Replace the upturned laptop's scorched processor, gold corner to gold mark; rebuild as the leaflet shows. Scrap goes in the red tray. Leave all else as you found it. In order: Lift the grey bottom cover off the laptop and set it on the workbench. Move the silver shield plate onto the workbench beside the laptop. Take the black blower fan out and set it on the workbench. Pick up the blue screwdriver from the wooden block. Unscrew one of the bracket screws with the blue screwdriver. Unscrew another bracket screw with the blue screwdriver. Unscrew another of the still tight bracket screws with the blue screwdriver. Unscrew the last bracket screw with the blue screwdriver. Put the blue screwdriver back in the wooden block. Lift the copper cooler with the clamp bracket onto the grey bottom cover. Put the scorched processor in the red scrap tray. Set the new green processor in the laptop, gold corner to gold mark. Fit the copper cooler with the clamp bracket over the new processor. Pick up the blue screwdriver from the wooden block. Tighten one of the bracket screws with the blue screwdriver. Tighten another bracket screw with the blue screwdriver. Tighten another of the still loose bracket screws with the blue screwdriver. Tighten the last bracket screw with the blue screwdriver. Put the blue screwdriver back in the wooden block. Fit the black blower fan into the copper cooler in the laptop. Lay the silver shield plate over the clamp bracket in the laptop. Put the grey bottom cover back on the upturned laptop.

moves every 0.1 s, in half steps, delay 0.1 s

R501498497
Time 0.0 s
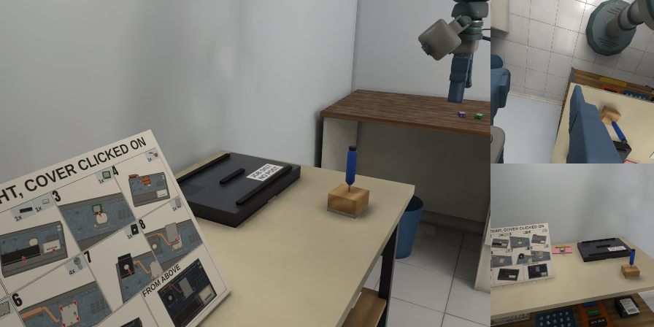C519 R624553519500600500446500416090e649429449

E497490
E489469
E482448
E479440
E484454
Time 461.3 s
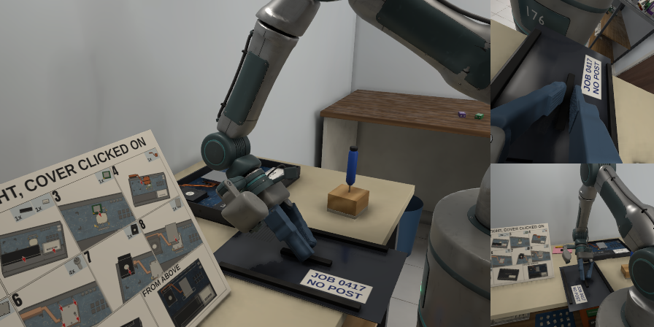C519 R528606433560566454452484414013e536482447

hold
R504482499
R502464499
R500436500
R496418506500498500500
R482426521501488504500
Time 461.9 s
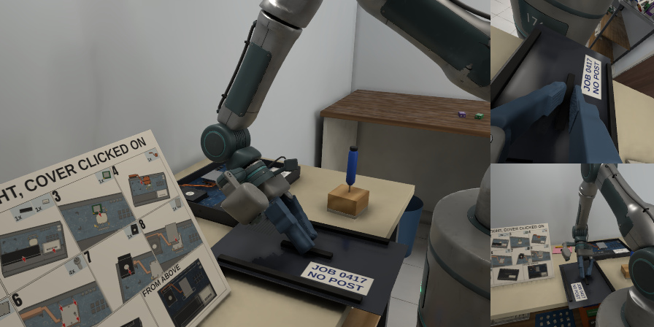C519 R528600433560566455452484414013e538477446

R466450537503476508500
R449478550503466510500
R442492556503464512500
R440500560504462511500
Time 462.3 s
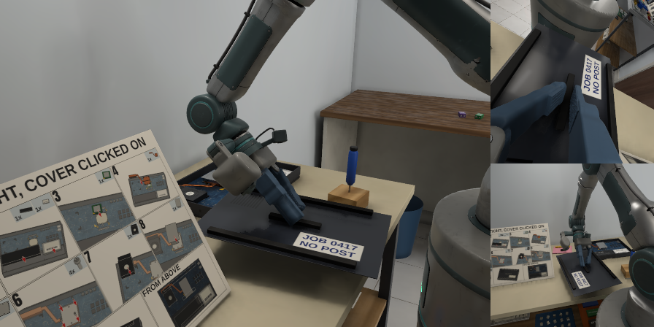C519 R522590440562570464466484408013e541473443

R441498562503462510500
R442500562503460508500
R444500562504460508500
R450500565504460506500
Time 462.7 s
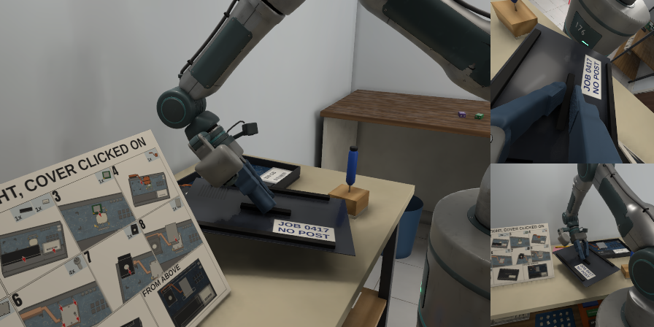C519 R510590452564574482492484402013e536479442

R455498569503460506500
R460498572503460505500
R466498574503460503500
R471498575504458501500
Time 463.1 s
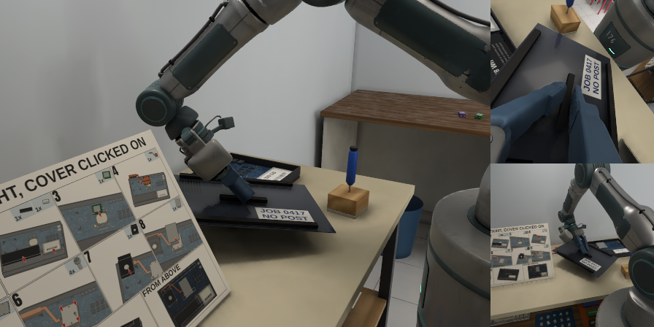C519 R500590465564577502520486403013e533484443

R477498579504458500500
R482496583505460498500
R488496585506460497500
R493496587505460496500
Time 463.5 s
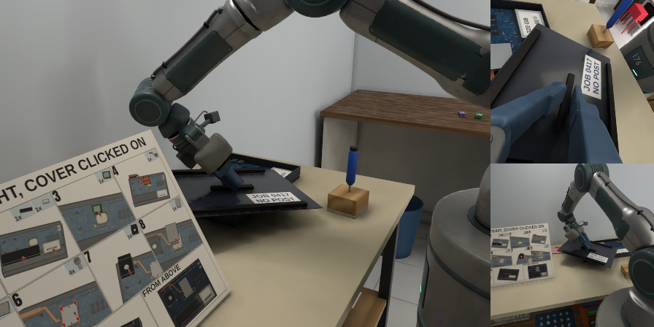C519 R494590481561576521546488412013e531488444

R499496587505460494500
R502496589507460492500
R503496591507460490500
R503496590506460489500
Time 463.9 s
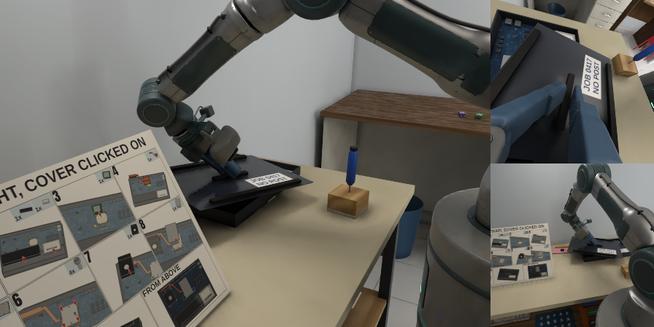C519 R493589498556573540567488427013e531488447

R503500585507462490500
R503508566506470491500
R503516548505478493500
R503528527503488497500
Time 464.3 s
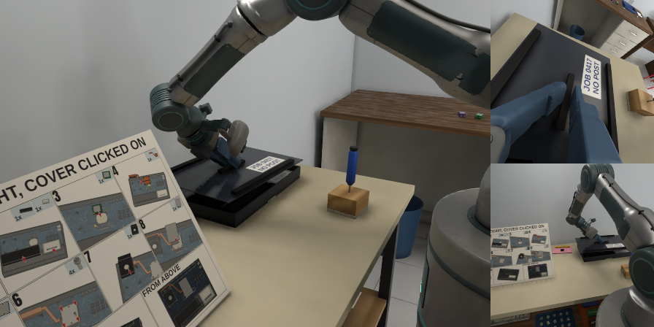C519 R493590514549567556582485445012e532489450

R503534514
R504524505
hold
R502496499
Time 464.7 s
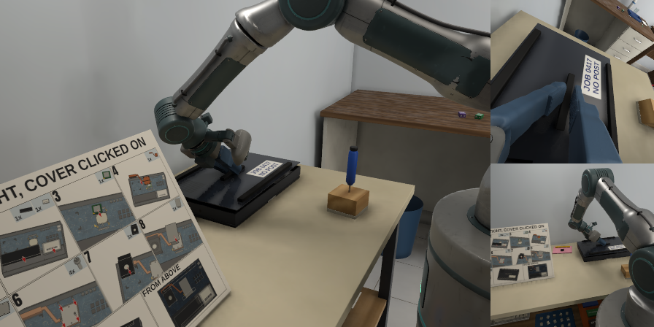C519 R493596518547565559585484449012e531493452

hold
hold
R502500499
R502502499499502498500
R503504501
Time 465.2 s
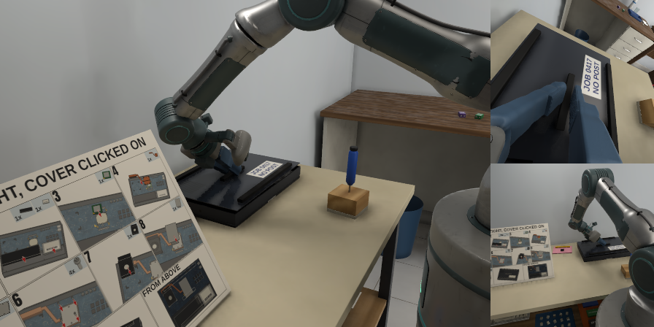C519 R493596518547565559585485449013e531493452

R503504501
R502504499
hold
R502500499
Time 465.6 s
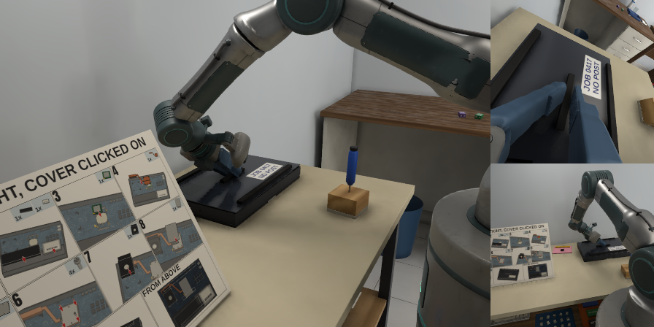C519 R493597518548565558584484449013e530495453

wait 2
R503502501
R503504501
R503506501
R503510501
R503512501
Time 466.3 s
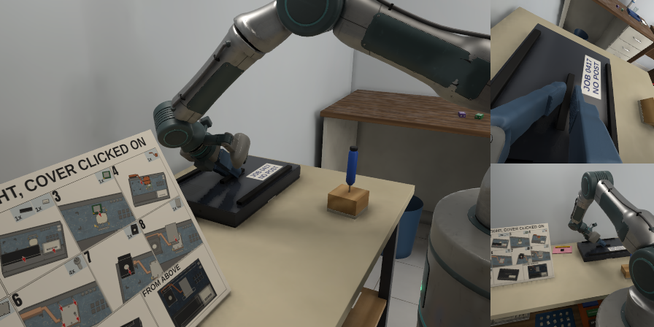C519 R493598518548565558584484448012e530495453

R503514501
hold
hold
R504518500
hold
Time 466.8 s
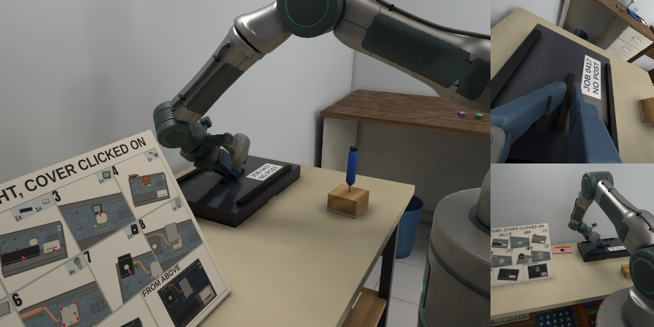C519 R493598518549565559584484448012e529496453

R504518500
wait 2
R504510500
R504502500
R504496500
R504492499
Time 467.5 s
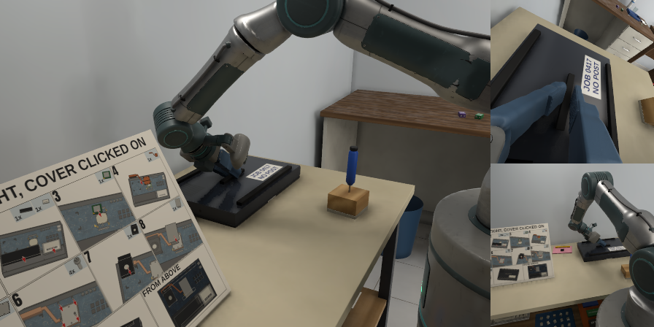C519 R493598518548565559584484448012e530496453

R504490499
hold
hold
R504496499
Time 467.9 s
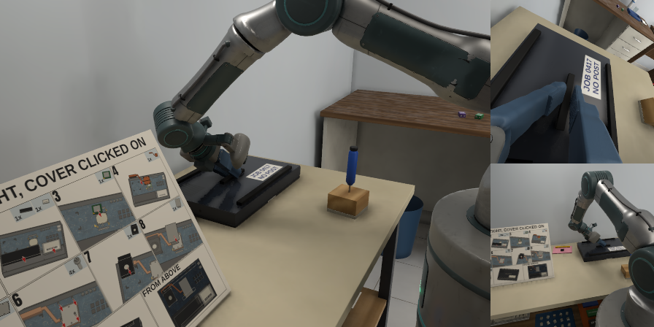C519 R493598518548565558584483449013e530495453

hold
hold
hold
R502496499
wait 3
R502498499500500500510
R502498499500500500507
hold
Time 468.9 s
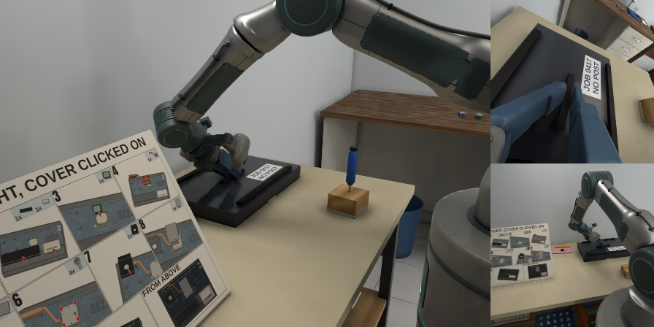C519 R493598518549565558584483449014e530495453

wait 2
R503498501
hold
R504492500
R506490500
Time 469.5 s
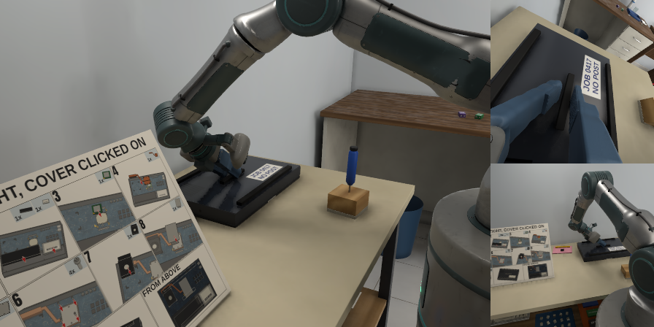C519 R493598518549565558584483449020e530495453

R506490498
hold
hold
hold
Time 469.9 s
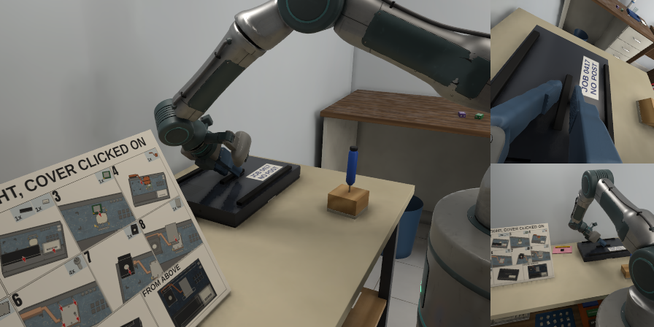C519 R493597518548565558584483449020e530494453

R502484499
R502472499
R502464499
R504466499
R514464493
